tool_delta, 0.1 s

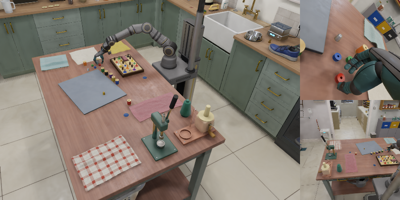R -393 1054 1701, 1 100 0, -99 1 -12, 29, tips 12 18 105, 20 60 105, 5 60 105. Base. Camera 1084, 2 65 76, 100 -4 0

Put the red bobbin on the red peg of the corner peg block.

R501500514500500500499t500500500i500500500m500499500
